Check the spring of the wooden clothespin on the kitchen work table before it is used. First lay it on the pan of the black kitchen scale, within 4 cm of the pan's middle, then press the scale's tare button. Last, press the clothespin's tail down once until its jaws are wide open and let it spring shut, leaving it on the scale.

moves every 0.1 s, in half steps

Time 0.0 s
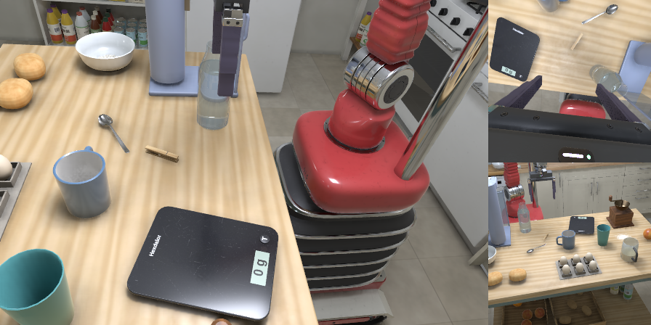C543 R499580390500600499488501599128

R500498500500500500460
R490508499500504500460
R476522501500510500460
R458544500500516500500
R446560499500522500500
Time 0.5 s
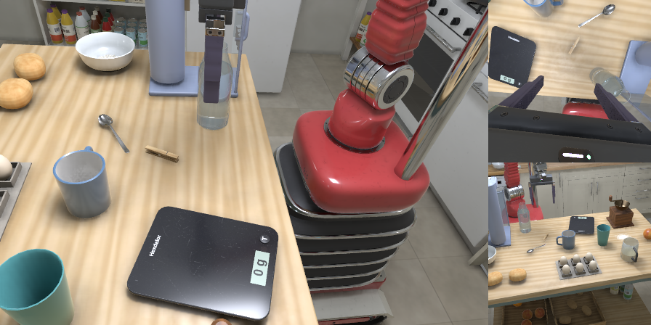C543 R493586389500600499495501600116

R438572499500526500460
R438576501500526500460
R442580501502526502460
R448582501502526502460
R454584500500526502460
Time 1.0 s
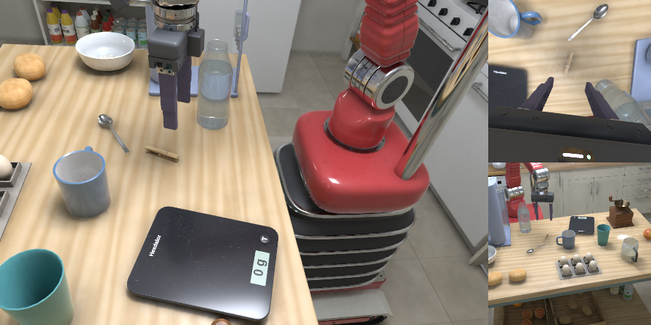C543 R479607389500600500519500598071

R458586498500526502500
R466576498500524502500
R476558499500518502500
R488534501500510502500
hold
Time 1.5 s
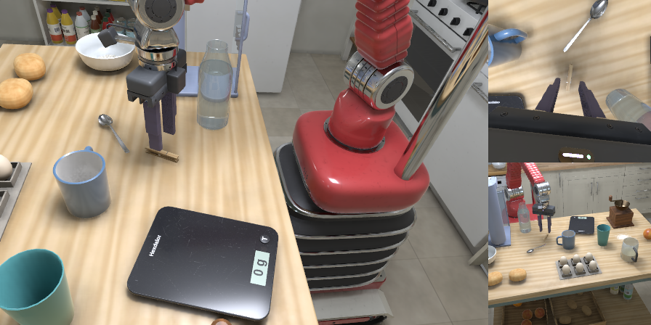C543 R472623389500600500534500594044

hold
R500496500500500500500
hold
R500502500500500500486
R500520500
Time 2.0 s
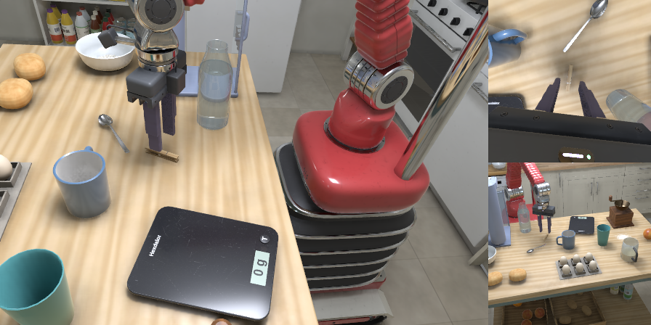C543 R472623389500600500534500594044

R498538498500498500500
R498542498
R500534500
R500524502
R500514500
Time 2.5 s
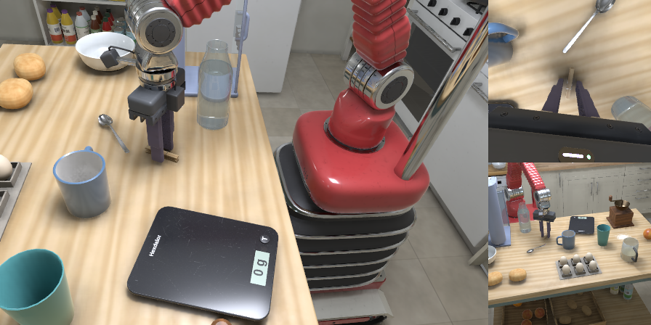C543 R471632389500600500533500594030

R500506500
hold
hold
R502496500500500500470
hold
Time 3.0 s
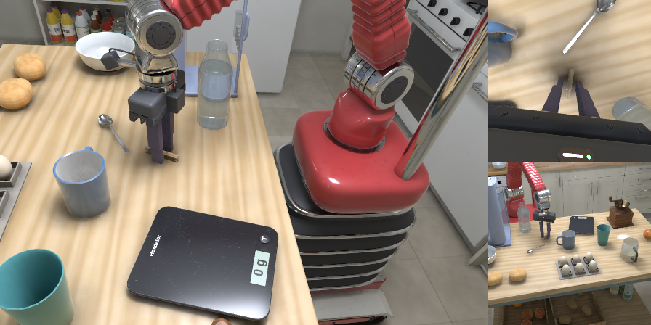C543 R471633389500600500533500594030

hold
R500498500
hold
hold
hold
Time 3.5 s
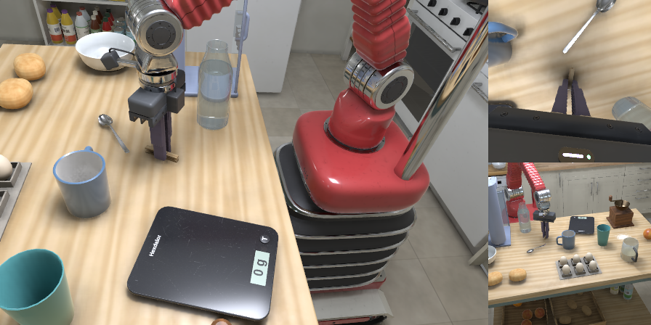C543 R471633389500600500533500594009

hold
R500494500
R500482500
R502464498
R507444486
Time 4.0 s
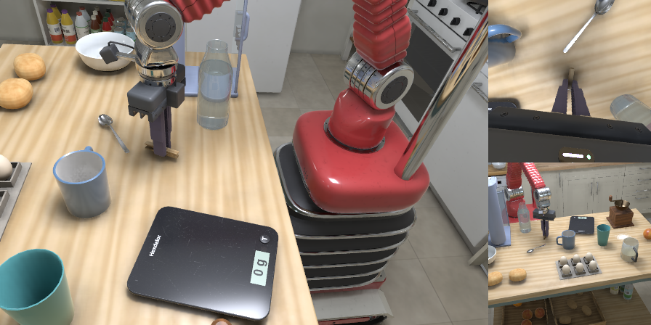C543 R472628389500600500533500594009

R509438476
R507458482
hold
hold
R502498496
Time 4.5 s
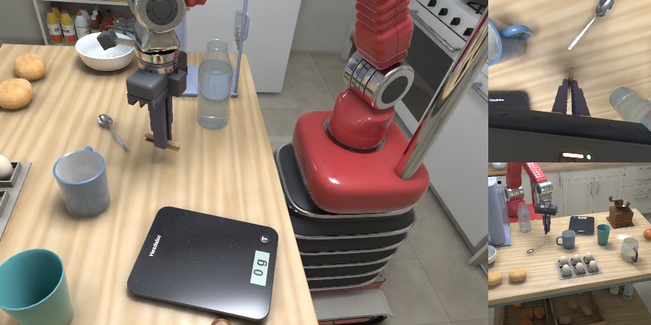C543 R473621386500600500533500594009

R509498476
R519496453
R530496429
R535496414
R539498406
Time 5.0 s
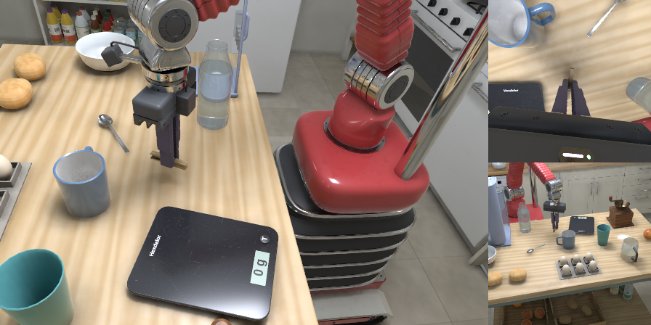C543 R479621370500600501533499594009

R539498404
R539496404
R539496404
R539496404
R539496404
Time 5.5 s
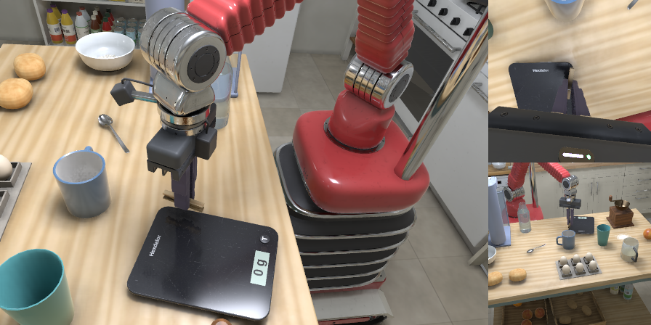C543 R489621346500600501533499594009

R539502406
R537510410
R528520431
R518528457
R507526482
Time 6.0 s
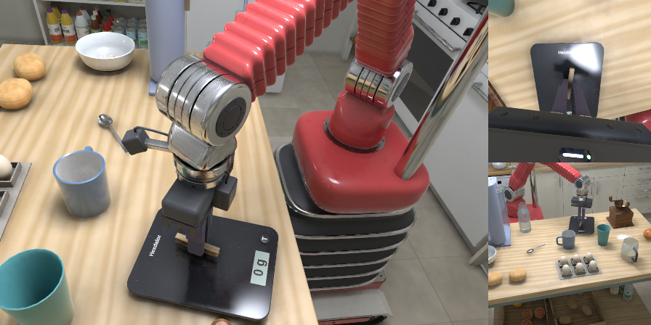C543 R496626329500600501533499594009

R502522494
R500512500
R500508500500500500517
hold
hold
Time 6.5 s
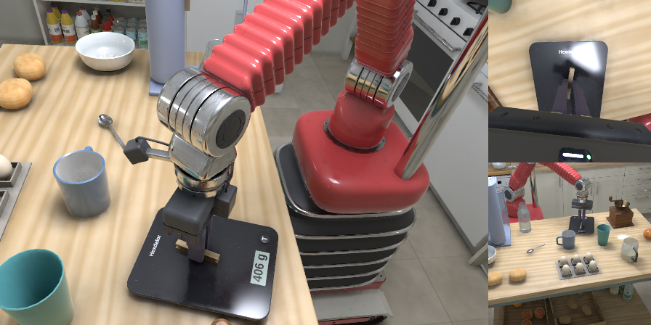C543 R496628329500600500533500594011

hold
hold
hold
R502496500
R502484500
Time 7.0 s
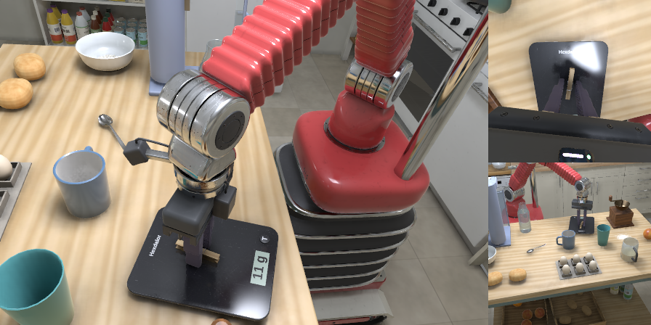C543 R496628329500600500533500594026

R500470500
R500454500
R500452502
R500464500
hold
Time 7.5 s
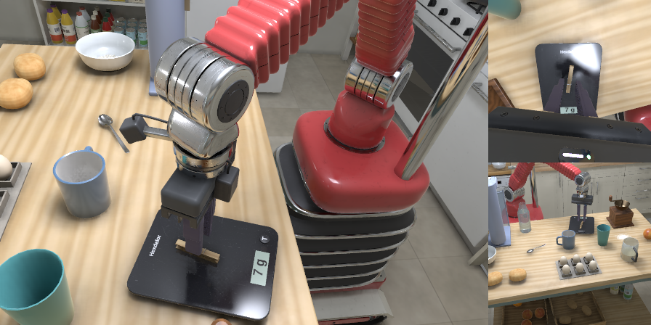C543 R496619329500600500533500594026

hold
hold
hold
hold
hold
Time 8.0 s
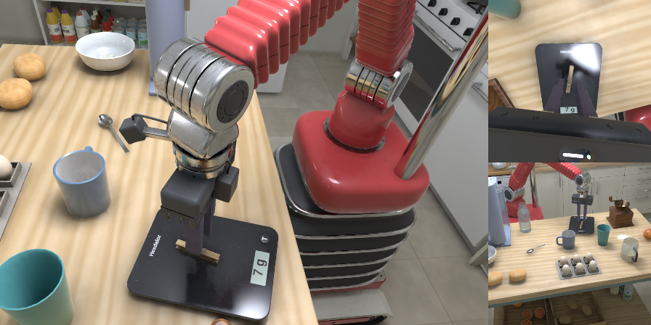C543 R496620329500600500533500594026

R502496500
hold
hold
hold
R524498507500500500474
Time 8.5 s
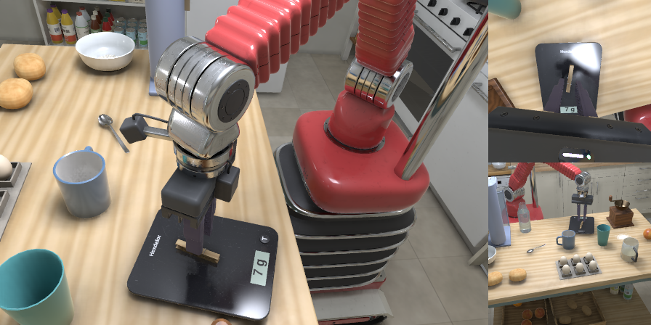C543 R496619329500600500533500594026

R549500517
R575500524
R587502527
R595506529
R593512529500500500500
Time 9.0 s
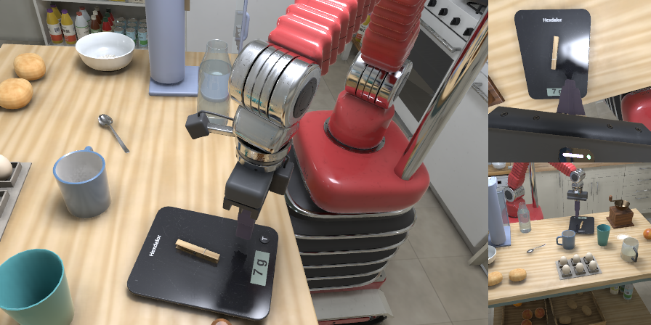C543 R516621335500600500533500594000

R571522524
R543530514
R520530507
R508524502
R502520500
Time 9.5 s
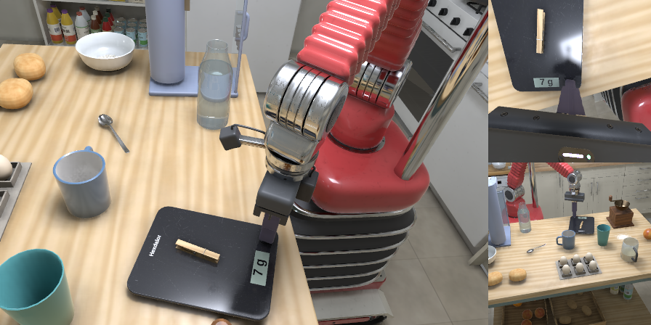C543 R524628337500600500533500594000

R500516500
R500508500
R500502500
R500490500
R496472500
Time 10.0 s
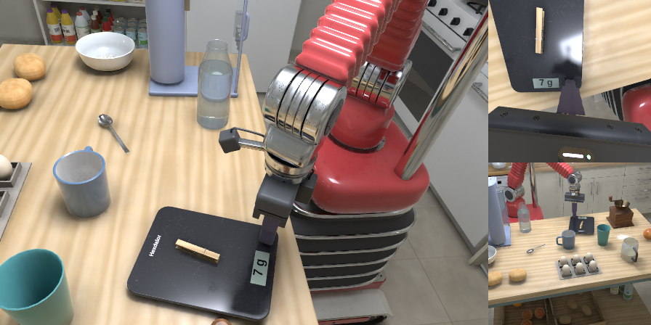C543 R524628337500600500533500594000

R484458497
R468454494
R442468491
R421482488
R409494487
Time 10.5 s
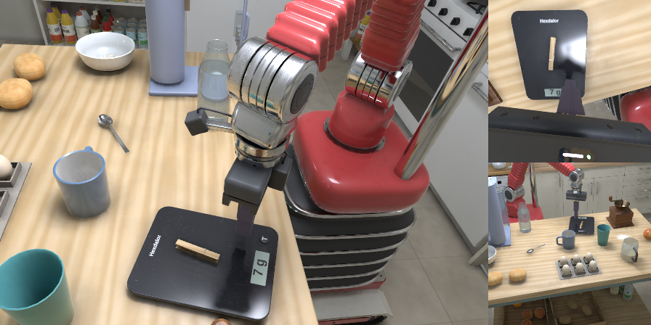C543 R511620335500600500533500594000

R409498487
R409502487
R411502485
R423500488
R438500491
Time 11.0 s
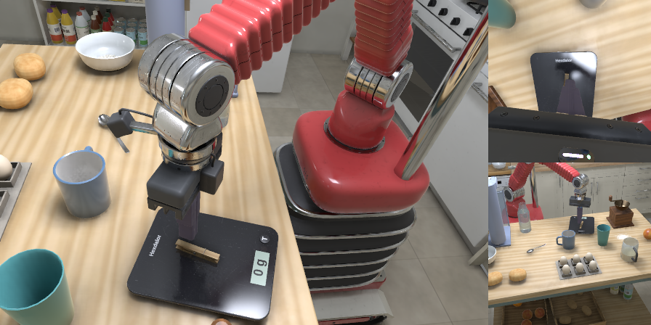C543 R491621333501600500533499594000

R464498494
hold
hold
R502498500
hold
